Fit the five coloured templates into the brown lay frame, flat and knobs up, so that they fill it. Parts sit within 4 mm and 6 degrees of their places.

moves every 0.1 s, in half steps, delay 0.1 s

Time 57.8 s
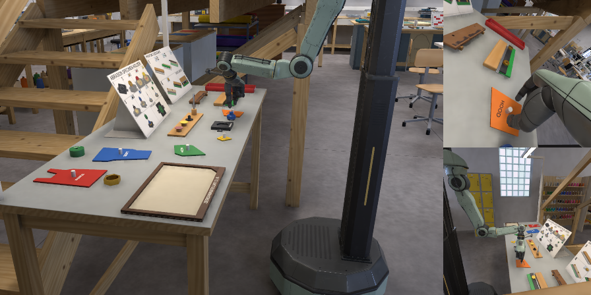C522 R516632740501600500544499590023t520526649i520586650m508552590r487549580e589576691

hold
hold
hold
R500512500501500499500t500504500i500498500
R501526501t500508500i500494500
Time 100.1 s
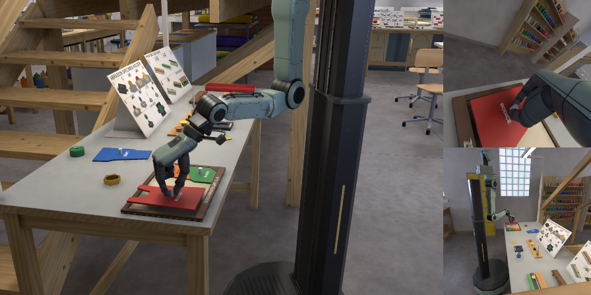C522 R465634508493600500410494457002t520540648i522568650m508554576r486551568e558580583

hold
R500500500
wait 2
R501506499499500501500
R501512499497500503500
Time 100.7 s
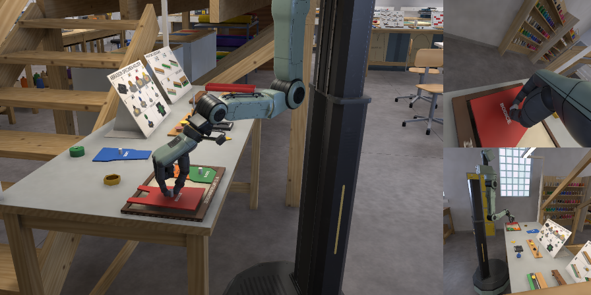C522 R465634508493600500410494457002t520540648i522568650m508554576r487551568e558580583

R501514499
R500512500
R501508499
R504504496
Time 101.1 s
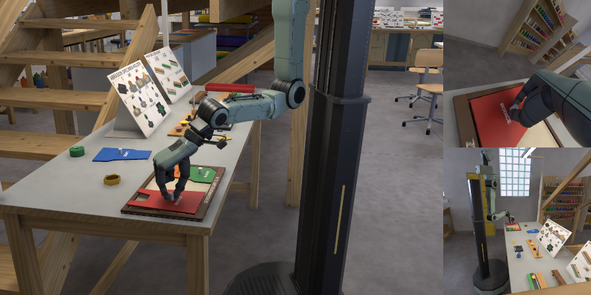C522 R466637507492600499410492457002t520540648i522568650m508554576r486551568e558580584

R504502493
R504500493
R504500493
hold
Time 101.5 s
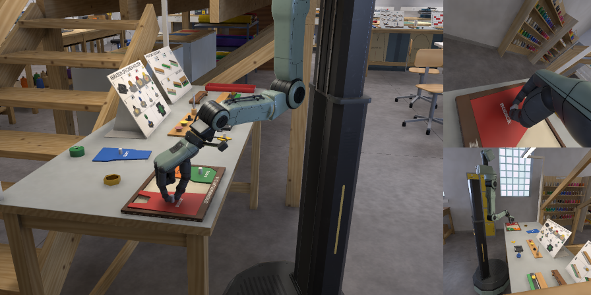C522 R466638506492600499410492457002t520540648i522568650m508554576r487551568e558580584

R501502496499500496500
R501504496
R500504497499500496500
R500502500
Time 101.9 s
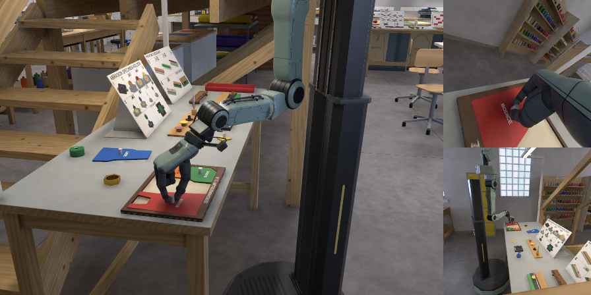C522 R466638506493600498410493458002t518541648i522569650m508554576r486551568e557580583

R499500501
hold
hold
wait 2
R500502500500498500500t502504499i501496499
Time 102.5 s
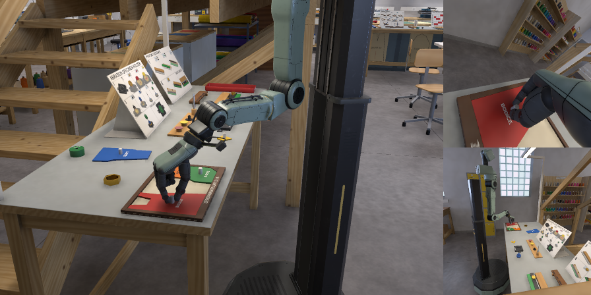C522 R466639506495600498410494457002t519541648i522568650m508554576r487551568e557580583

Rt500501500i500500501
Rt500499500i500501500
R500500500
Rt500499500i500501499
Rt500499500
